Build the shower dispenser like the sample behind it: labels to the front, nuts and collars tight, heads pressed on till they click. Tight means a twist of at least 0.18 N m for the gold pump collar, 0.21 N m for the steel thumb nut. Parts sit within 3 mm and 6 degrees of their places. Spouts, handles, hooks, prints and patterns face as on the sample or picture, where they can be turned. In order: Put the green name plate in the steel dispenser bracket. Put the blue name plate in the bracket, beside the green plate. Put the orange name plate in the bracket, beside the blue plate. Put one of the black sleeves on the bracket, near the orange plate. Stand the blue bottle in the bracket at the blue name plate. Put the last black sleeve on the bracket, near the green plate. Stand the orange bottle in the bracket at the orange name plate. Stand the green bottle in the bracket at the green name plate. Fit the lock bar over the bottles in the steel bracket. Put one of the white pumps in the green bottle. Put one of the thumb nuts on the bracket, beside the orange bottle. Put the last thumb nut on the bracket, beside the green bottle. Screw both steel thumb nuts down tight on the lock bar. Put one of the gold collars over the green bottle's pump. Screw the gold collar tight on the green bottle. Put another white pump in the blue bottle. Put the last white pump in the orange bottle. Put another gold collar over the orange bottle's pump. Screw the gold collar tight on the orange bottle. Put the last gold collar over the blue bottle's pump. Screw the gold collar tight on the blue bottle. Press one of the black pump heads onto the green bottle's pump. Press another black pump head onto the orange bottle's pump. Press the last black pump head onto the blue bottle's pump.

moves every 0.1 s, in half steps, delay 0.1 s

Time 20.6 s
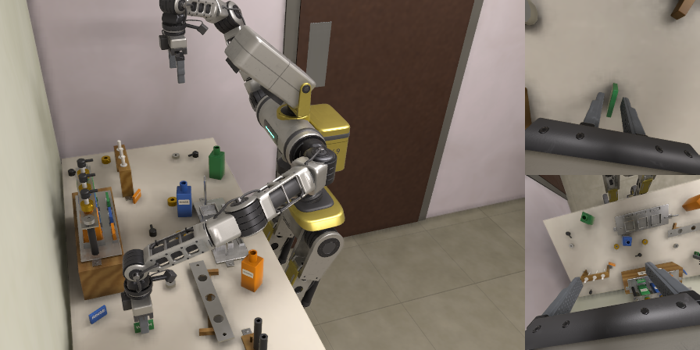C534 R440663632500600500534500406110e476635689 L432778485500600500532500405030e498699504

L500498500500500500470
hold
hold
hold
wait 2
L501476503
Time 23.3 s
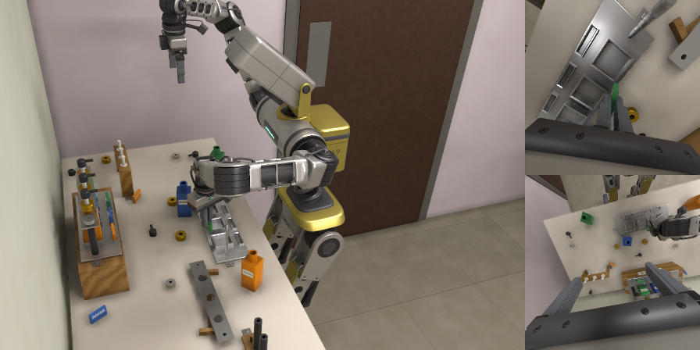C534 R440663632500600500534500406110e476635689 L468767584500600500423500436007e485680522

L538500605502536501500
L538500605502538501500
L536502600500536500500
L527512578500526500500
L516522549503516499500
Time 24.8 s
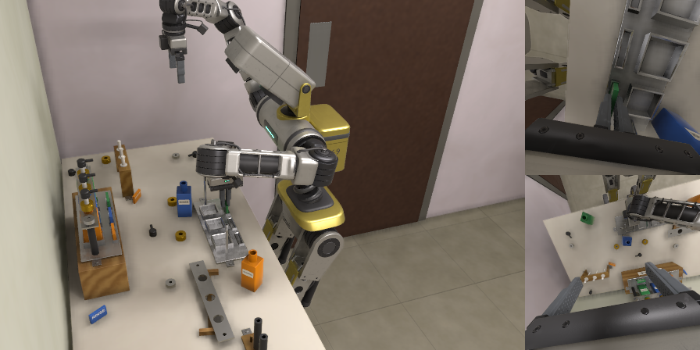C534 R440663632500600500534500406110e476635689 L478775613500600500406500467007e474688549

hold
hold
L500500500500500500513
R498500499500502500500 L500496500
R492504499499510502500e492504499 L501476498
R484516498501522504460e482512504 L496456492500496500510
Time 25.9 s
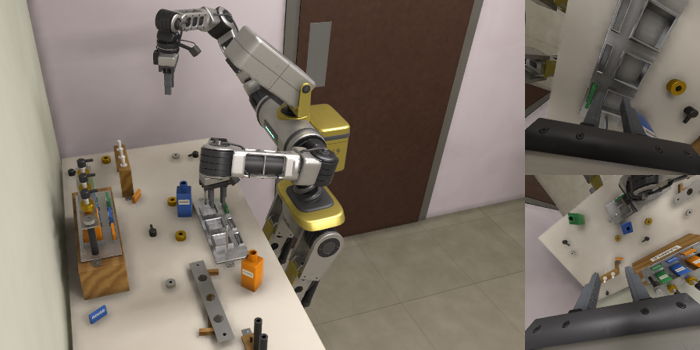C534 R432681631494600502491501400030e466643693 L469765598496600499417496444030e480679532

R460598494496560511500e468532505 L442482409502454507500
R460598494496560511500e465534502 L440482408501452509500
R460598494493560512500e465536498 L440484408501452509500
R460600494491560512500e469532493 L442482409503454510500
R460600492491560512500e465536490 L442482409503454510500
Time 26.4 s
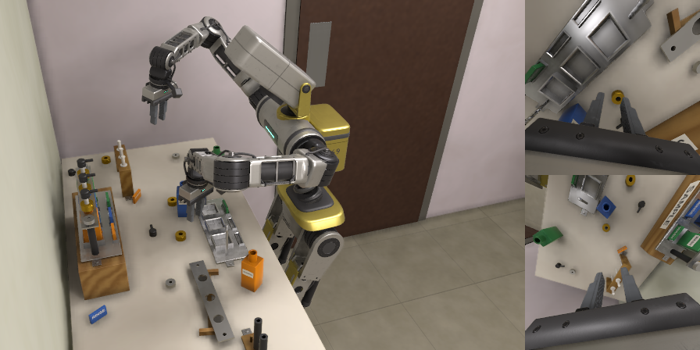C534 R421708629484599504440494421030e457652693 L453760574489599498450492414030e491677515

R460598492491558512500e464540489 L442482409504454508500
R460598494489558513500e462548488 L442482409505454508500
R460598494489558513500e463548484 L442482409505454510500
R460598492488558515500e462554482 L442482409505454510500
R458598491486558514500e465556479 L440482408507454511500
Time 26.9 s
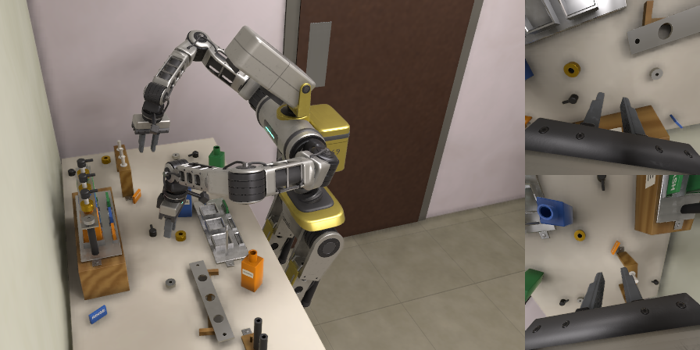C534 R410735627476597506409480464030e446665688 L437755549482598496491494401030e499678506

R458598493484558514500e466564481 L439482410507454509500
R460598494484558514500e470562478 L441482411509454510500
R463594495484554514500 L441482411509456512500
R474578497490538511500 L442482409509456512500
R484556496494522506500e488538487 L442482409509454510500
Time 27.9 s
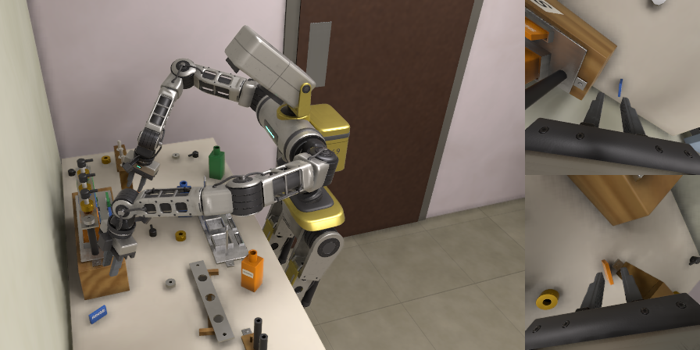C534 R398766625467594508409466522030e438683682 L406749501469595494567517427030e494689509

L476576466502484505500
L488572485501492503500e480542520
L495556496e488526515
L498530499e498516506
R500500500 Le502506501
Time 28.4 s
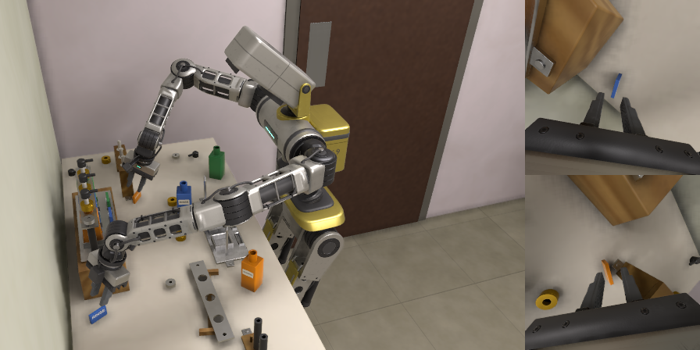C534 R398766625467594508409466522030e438683682 L402766495467594493574521436030e489699514

hold
hold
L499514502
L501528504
L501542504
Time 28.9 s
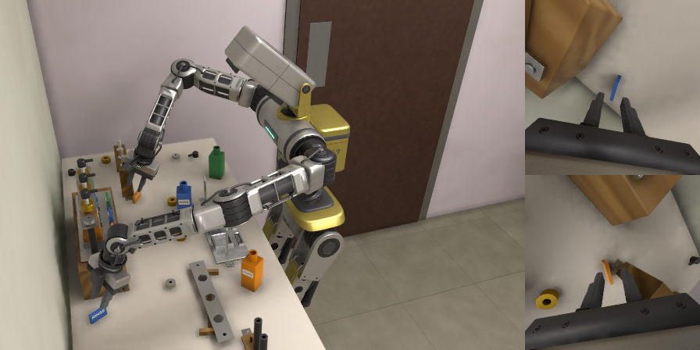C534 R398766625467594508409466522030e438683682 L402768495467594492574521436030e489701514

L501546504
L499538502
L500526500
L500512500
hold
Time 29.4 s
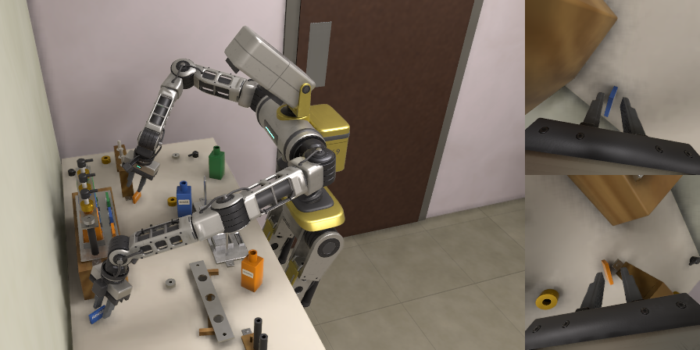C534 R398767625467594508409466522030e438683682 L402778495467594493574521436030e488707516

hold
L500500500500500500470
hold
hold
hold
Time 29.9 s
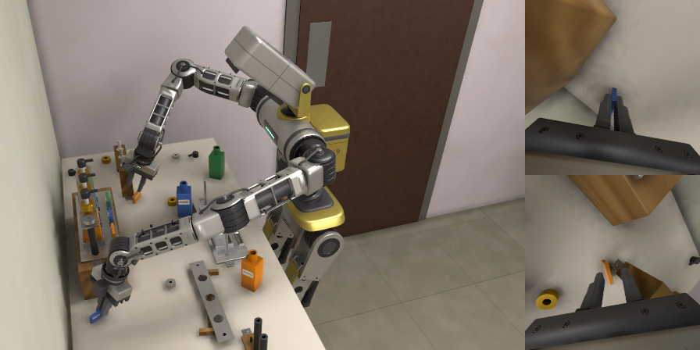C534 R398767625467594508409466522030e438683682 L402778495467594492574521436007e488707516

hold
hold
L500478500
L500450500
L500418500
Re500498500 L502402501e511438483
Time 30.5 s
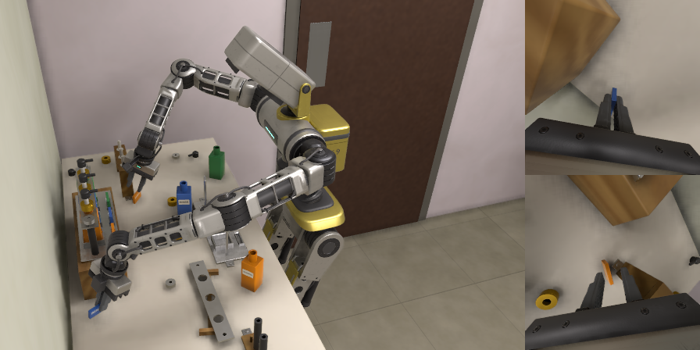C534 R398767625467594508409466522030e438683682 L402768495467594492574521436007e489701513

L502392501500502500500
L506394506500504500500
L521404525499514497500
L537420543496526494500
L554452562495538492500e550450467
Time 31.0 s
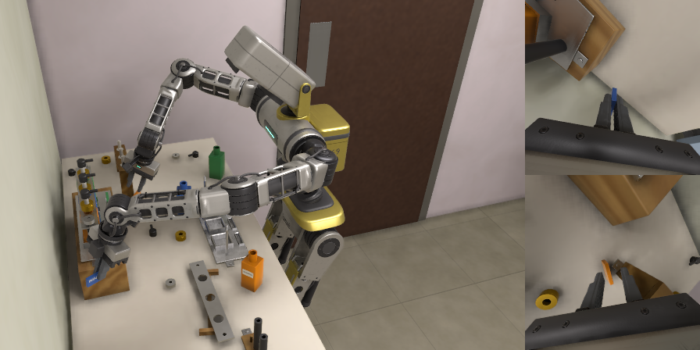C534 R398767625467594508409466522030e438683682 L406742500468594494567518428007e496685507

L566488575493548491500e550462467
L573514582493552491500
L573526582495552492500
L570528583494550494500
L570528583496550494500
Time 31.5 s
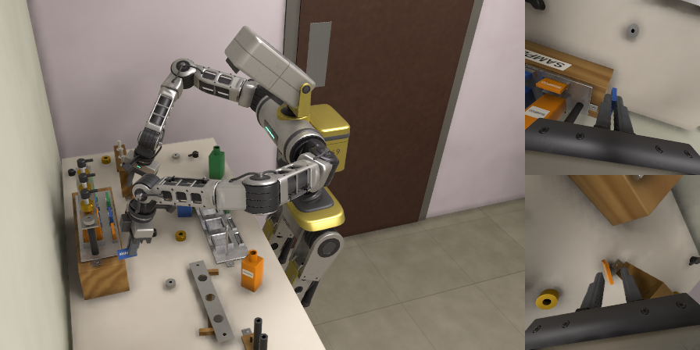C534 R398767625467594508409466522030e438683682 L425744521473596501529509405007e508679499

L570528583496552494500e522498487
L571530581497552497500e516498491
L571528581497552497500e513500492
L573528582497552497500e506504496
L571528581497550497500
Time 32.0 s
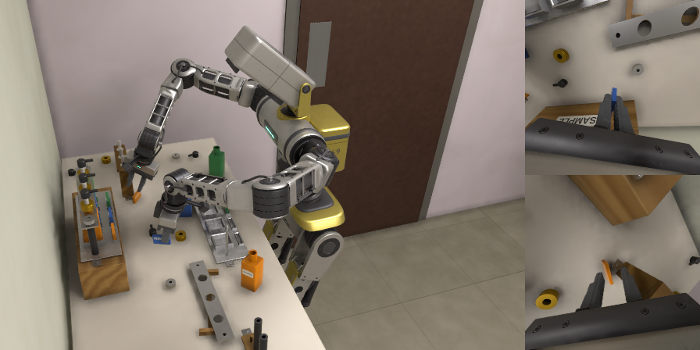C534 R398767625467594508409466522030e438683682 L444751543478597509481505402007e512679497

L571528581498550499500
L570528583500552500500
L570526583500552500500e481504510
L571526581499550502500e476502515
L571526581501550503500e470508519
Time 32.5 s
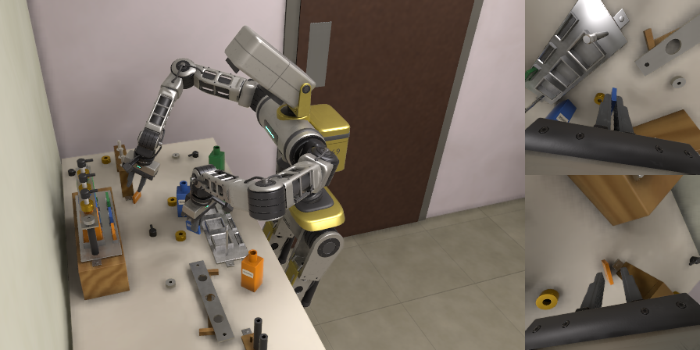C534 R398767625467594508409466522030e438683682 L463758565484597516438503421007e508681499

L571528581501552503500e461510524
L571526581502552505500e457512529
L570526583502550505500e448518537
L568528578502546505500e446522544
L549532558503536503500e456526539
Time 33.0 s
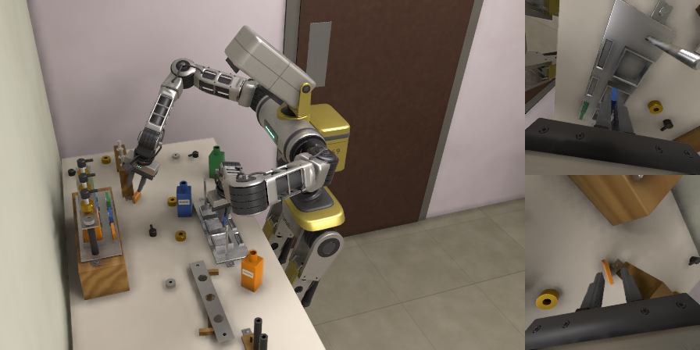C534 R398766625467594508409466522030e438683682 L482765587489597524409500458007e496685508

L530534534503522503500e471528526
L512522513
L503508503500502500500
hold
hold
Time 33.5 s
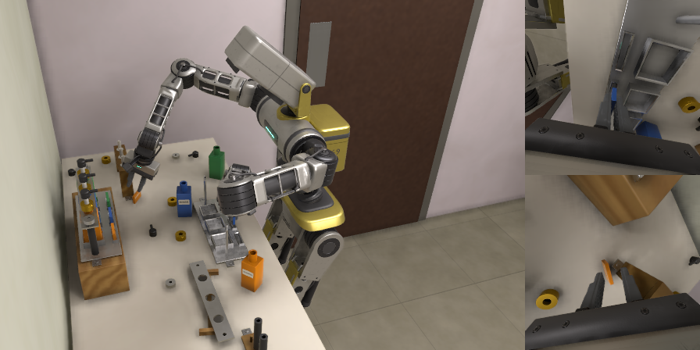C534 R398767625467594508409466522030e438683682 L486770592491596526405500467007e492689511

R499514502 L501506498
R497528501500502500500 L501514498
R497542501 L500518500
R500546500 L500518500
R502538501 L502518501
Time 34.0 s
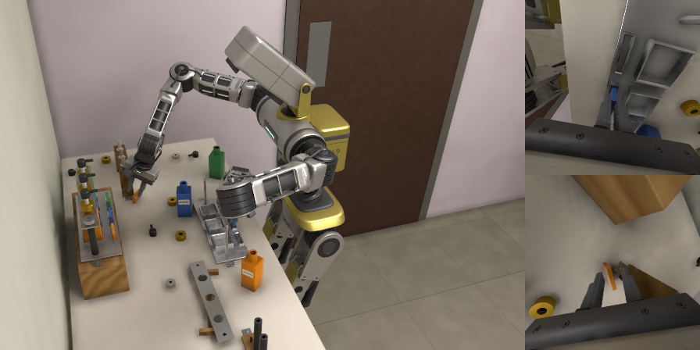C534 R398774625467594509409466523030e437688680 L486774592491596526406500467007e491691511

R500524500e497520497 L500514500
R500512500e499512502 L500508500
R500504500e501506504
hold
R500500500500500500470
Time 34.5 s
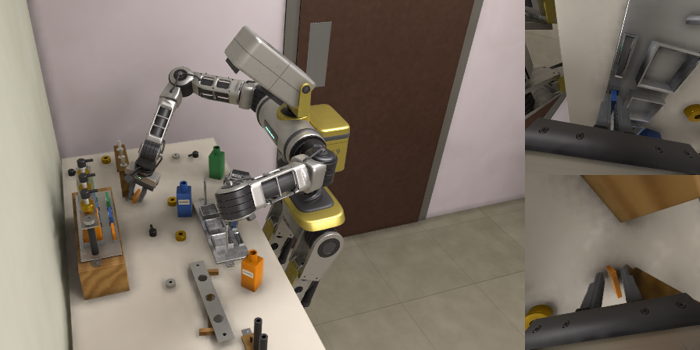C534 R398778625467594508409466523030e437690680 L486776592491596526406500467007e491693511

hold
R500500500
hold
hold
hold
L500500500500500500513
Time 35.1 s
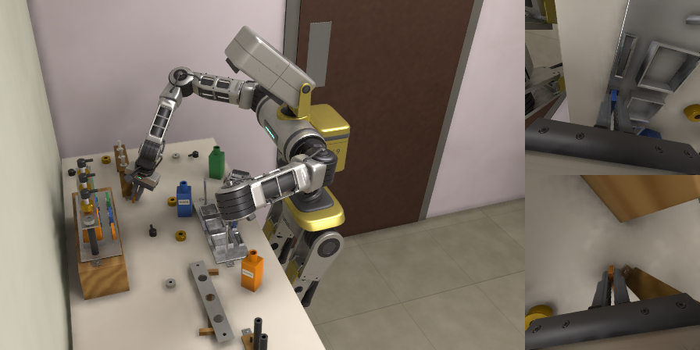C534 R398778625467594508409466523007e437690680 L486776592491596526406500467007e491693511

R500496500 L500496500
R500476500 L500478500
R500450500 L500452500
R500422500 L500422500
R498400499 L501402498
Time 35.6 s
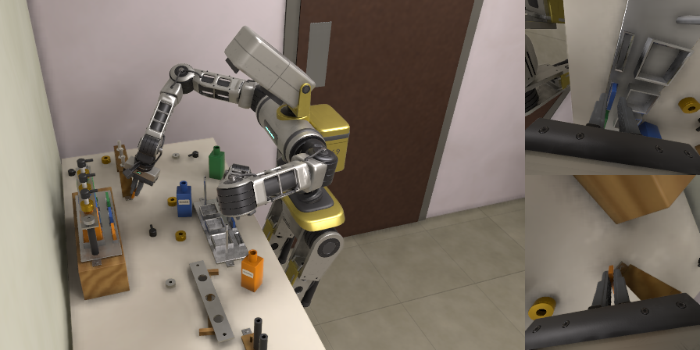C534 R398768625467594508409466523007e438686682 L486766592491596526406500467020e493686510

R500390500 L500394489
R502388501e518446515 L498396476499498497522e557432472
R503390497 L494414451e575454457
R511392493501498498500 L491436424497496497500
R533408480501494496500 L490468403495494496500
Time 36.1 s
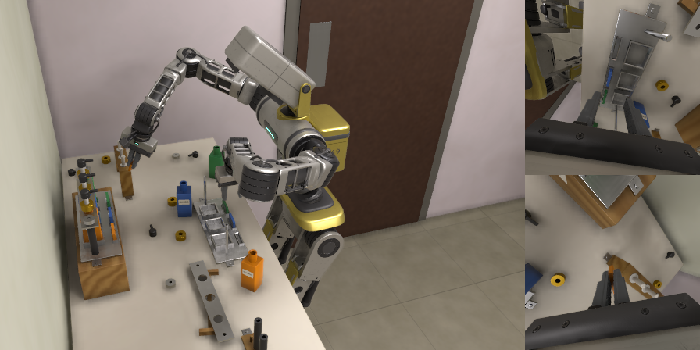C534 R399738625467594508408466522007e443672686 L485742581491597525406501465042e510672500

R558430468503492492500 L492492393493494495500
R580468457503488491500 L498504389493494495500
R591500448504484489500 L507508388493492495500
R596522447502484488500 L517508387492492497500e604534472
R596530447502484488500 L524508387491492497500
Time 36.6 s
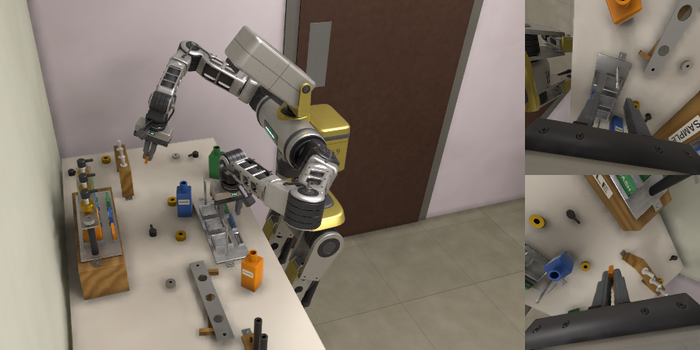C534 R420731613474596507404474510007e443667680 L486741552493598519409502460042e537681488

R596534447500484489500e492496450 L527508391491492497500
R594534445500484489500 L527508391491492495500
R594532447500484487500 L529508389491492495500
R594532447500484487500 L529508389491492497500
R594532447500484489500 L529508389491492497500
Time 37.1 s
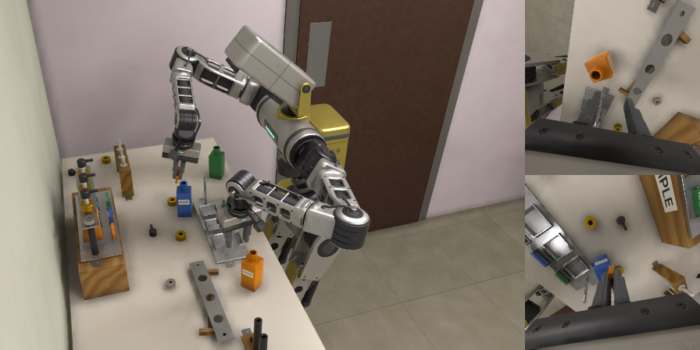C534 R445740599483599505401484495007e441667665 L493742524495599513412502453042e561693487

R596532447500484489500 L530508388491492495500
R596532447500484489500 L529508389491492495500
R594532447500484489500e512510421 L529508389491492497500
R594530447498482489500e516514421 L531508390491492497500
R594530447497484490500 L531506390492492497500
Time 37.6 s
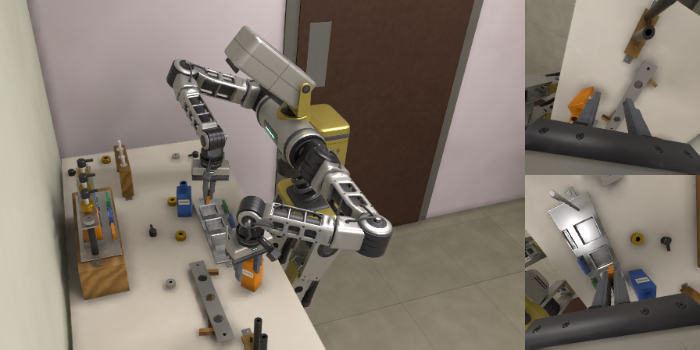C534 R471748584492600503402493480007e443671643 L501744495498600506415501447042e574700491

R591538450497484490500 L529506391492494497500
R583546453499486491500 L527508395491494497500e507508505
R569560461498488493500 L520518420492494497500e501510503
R551572472498490495500 L513526452494496498500
R527570484 L506520479
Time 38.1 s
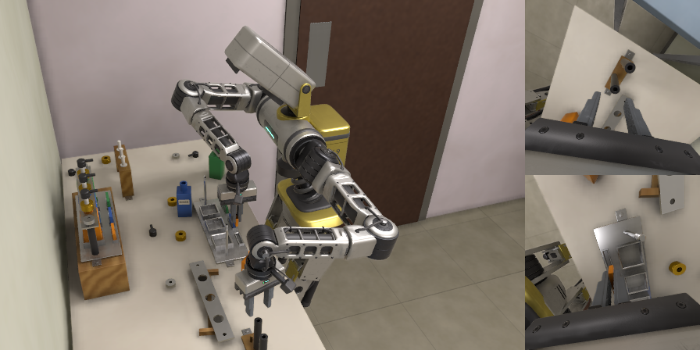C534 R491763573499600501405499468007e449681624 L508748472500600501418500443042e576702492

R510558495499498497500
R503532499
R500510500 L500500500
hold
hold
R498510499 L497514501
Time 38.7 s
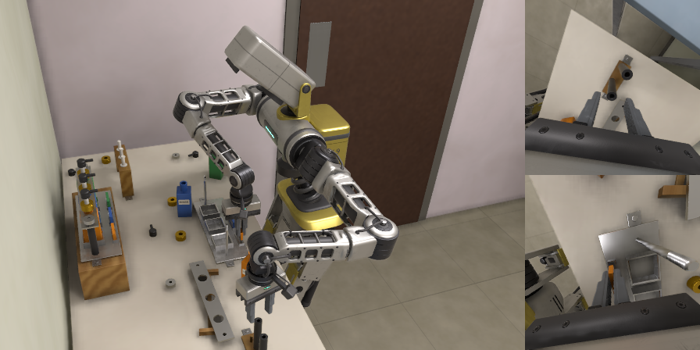C534 R493771572500600500405500468007e450686622 L508749471500600500418500443042e577702492

R498520499 L497530503
R498524499 L499544504
R500522500 L499550504
R500514500 L499542502
L500526500
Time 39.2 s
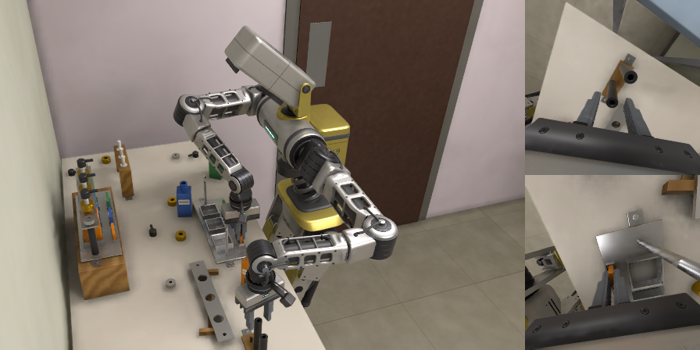C534 R493776572500600501405500468007e450689620 L507759472500600500418500443042e577702492

L500512500
hold
hold
L500500500500500500472
hold
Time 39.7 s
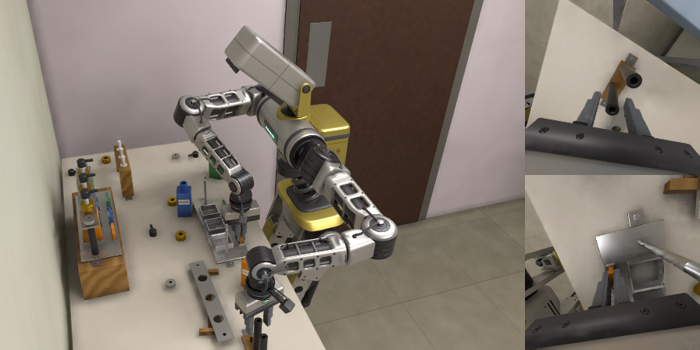C534 R493776572500600500405500468007e450689621 L507761472500600500418500443039e577702492

hold
hold
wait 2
R500500500500500500513
R500496500 L500496500
R500478500 L500476500
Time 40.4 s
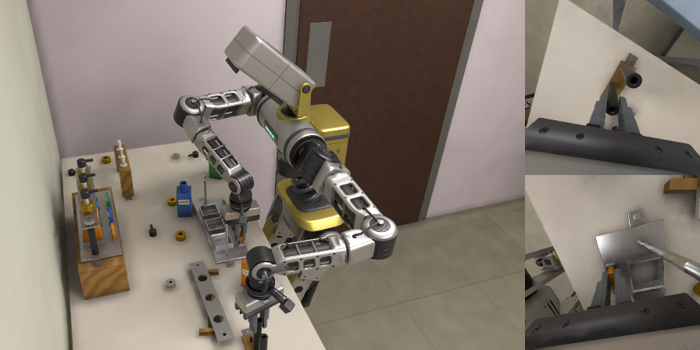C534 R493776572500600500405500468020e450689621 L507761472500600500418500443019e577702492

R497456503 L499452502
R484434514500502500500 L493428519
R467424526500504500540 L488418540
R446434542500508500540 L480434567
R431452556500510500520 L474458590
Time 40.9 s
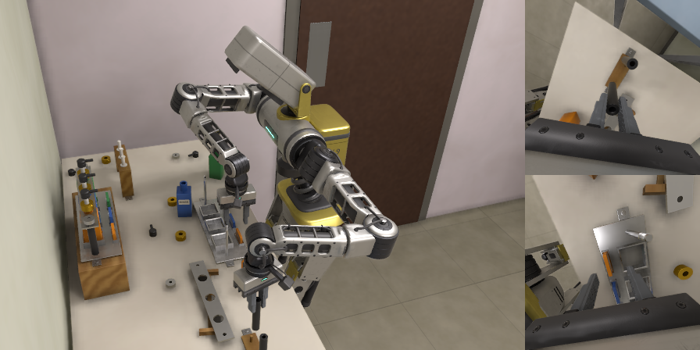C534 R486759577500600500404500471060e445679631 L505744480500600500418500443019e575700491

R422464561500512500500 L470470600
R422466561500512500500 L471474602
R422468561502510501500 L471476604
R422466561502510501500 L469476604
R422466563500512500500e498484595 L470474602502502501500e440460489
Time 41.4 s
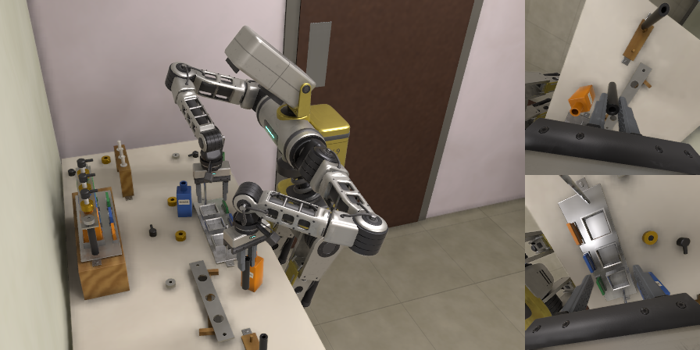C534 R465750594500600500402500481070e439674658 L497737507500600499418500443019e565695488

R422466563500512500500e505486593 L470474602e431450490
R422468561502512501500e508490590 L469474604
R426470558502512501500 L469474604
R444488543500508500500 L469474604
R464508528500504500500 L469474604
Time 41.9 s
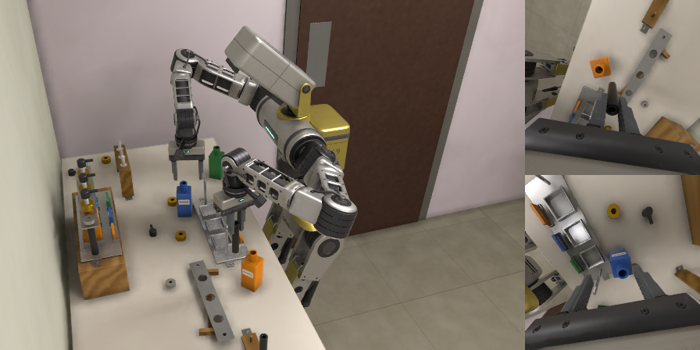C534 R446742609500600499400500491070e441673680 L489730535500600499417500444019e543680488

R483514513 L469474604e403436533
L469476597e408438541
R500500500 L477494575e429460536
L484512550
L492514523
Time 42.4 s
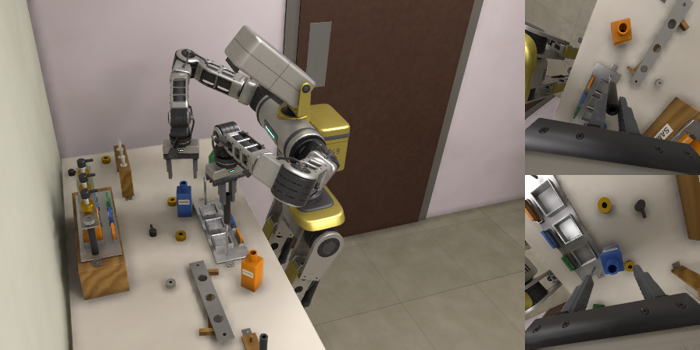C534 R444744611500600500400500491070e441674681 L483727557500600499417500444019e522668496

hold
hold
hold
R500516500 L501508498
R500534500 L503518499
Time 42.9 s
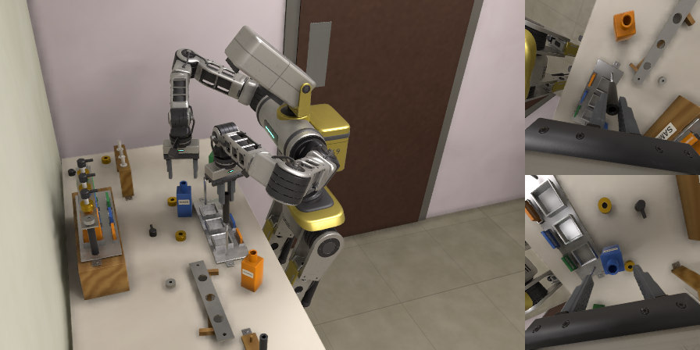C534 R444745611500600500400500491070e440674681 L483728557500600500417500444019e521668496

R500550500 L503524499
R500560500500502500500 L501528498
R500562500 L498546499
R499558502 L500568500
R500544500 L500580500e479528499
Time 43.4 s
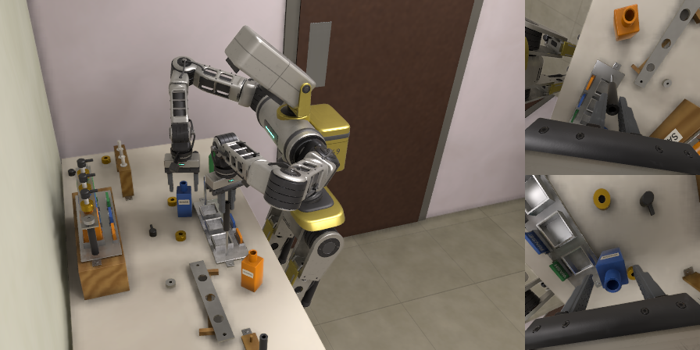C534 R444760611500600500400500492070e438682679 L483739557500600500417500443019e519673495

R500530500500500500473 L500582500e478528501
R500514500 L500580500
L501576498
L501556498
L501532498
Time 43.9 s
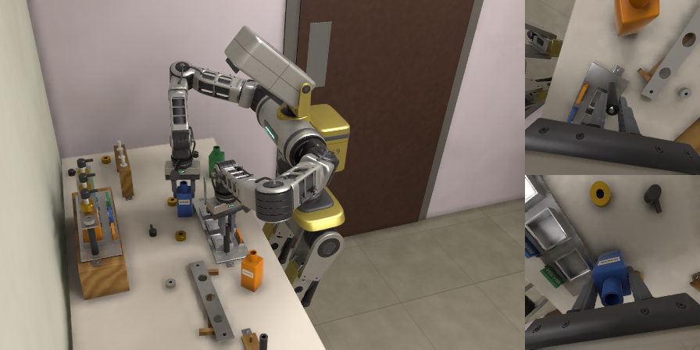C534 R444764611500600500400500492047e437684678 L483759557500600500417500444019e513682496

L501514498
hold
hold
L498500499500500500513
R500496500500498500500 L498496499
R503476499500494500500e504482501 L500478500
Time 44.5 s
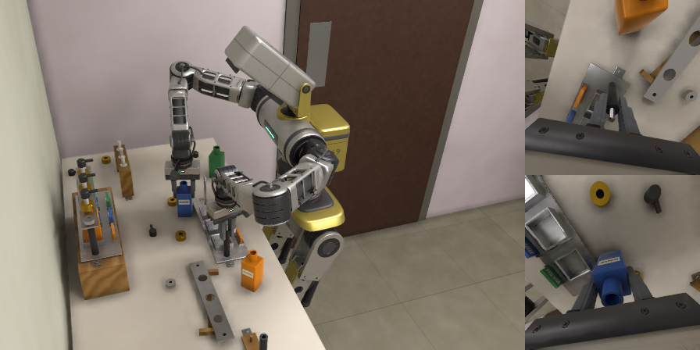C534 R444764611500600500400500492048e437684678 L483761557500600500417500444032e513683496

R506454494500486500500e506470500 L501452496
R521450484500462500500 L506430483
R535458474500440500500 L512422462500500500510
R541472468500428500500 L518446432e593494468
R539486467500426500500 L527478408e610520466
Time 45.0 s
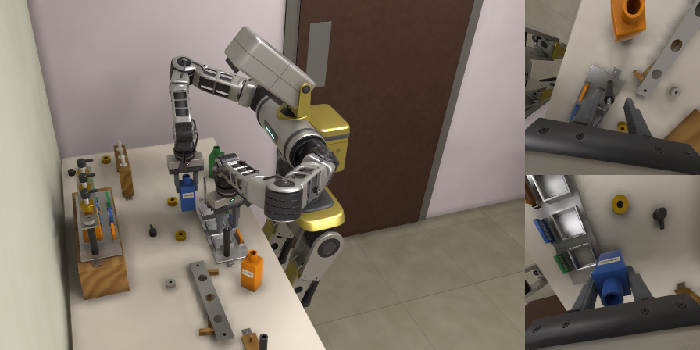C534 R449754607500600500408500460048e438678674 L485746552499600500417500444042e527678491

R539494467500426500500 L531498396e617540470
R539496469500426500500 L530502394e613546481
R541496470500426500500 L530502394498498499500
R541496470500426500500 L530500394
R539496469500426500500 L530502394
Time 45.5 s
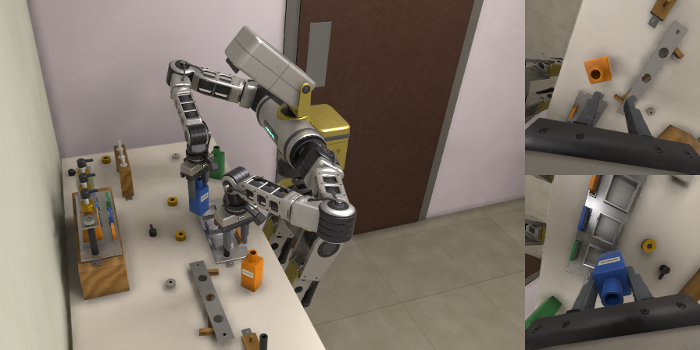C534 R460752599500600500456500410048e437679664 L493745524500600501418500443042e557690487

R539496469500426500500 L530502394
R539494469500426500500e503500456 L531502392
R536498471500430500500e505500457 L531502392
R530510477500444500500e505506462 L530500394
R521520484500460500500 L530500394
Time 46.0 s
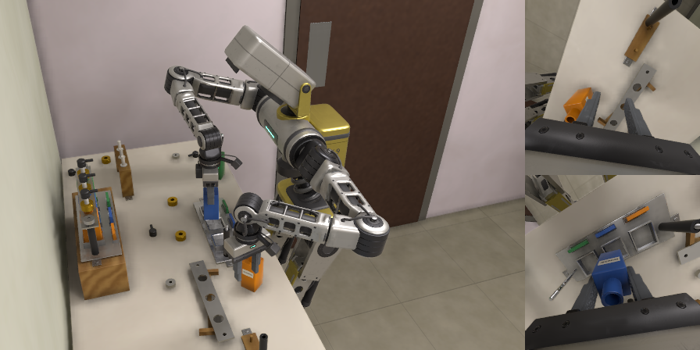C534 R470752591499600500521500402048e438680652 L501745496500600501418500443042e573700490

R509516493500480500500 L530500394
L530502394
R500500500 L530500394
L528502399
L519514424
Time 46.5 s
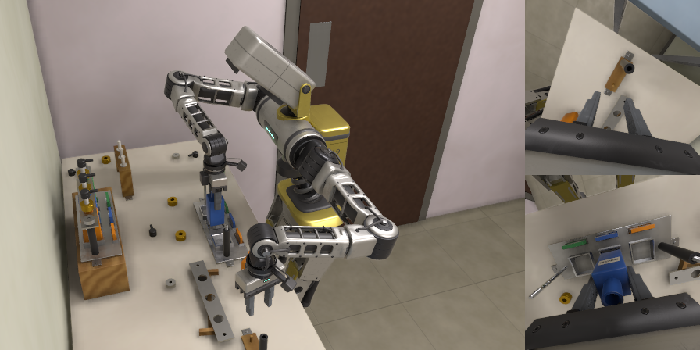C534 R472754589499600500533500406048e438681650 L509745468500600501418500443042e576701492

L511524453
L504518476
hold
L498500499
hold
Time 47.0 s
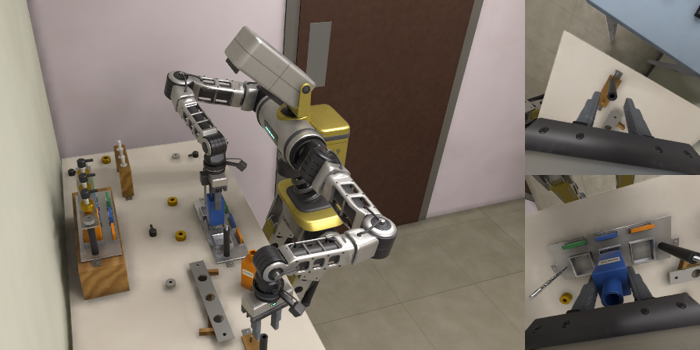C534 R472754589499600500533500406048e438681650 L511749459500600500418500443042e575701491

R500502500 L500502500
R498510499 L497514501
R497520501 L496530505
R499526502 L496544505
R502526501 L499550502
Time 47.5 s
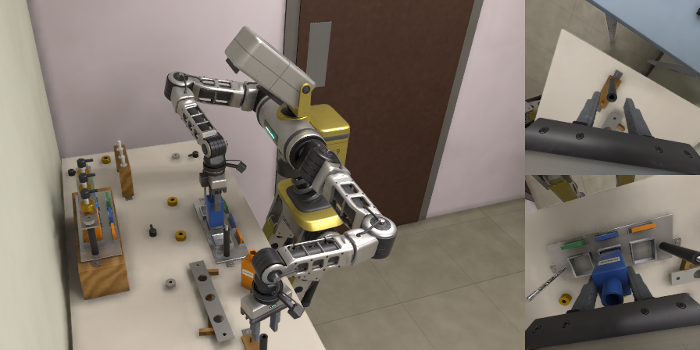C534 R471757589499600500533500406048e438683650 L511753460500600500418500443042e576701491

R500524500 L500540500e497506501
R498520499 L500528500e497510501
R500512500 Le500504500
L500504500
hold
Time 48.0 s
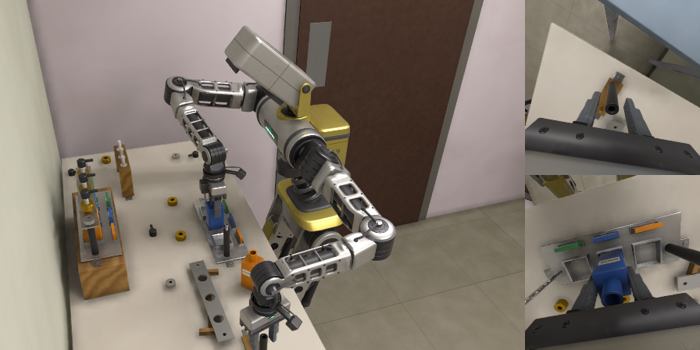C534 R471762589499600500533500406048e438685649 L511761460500600500418500443042e575702491

L500500500500500500472
hold
hold
hold
hold
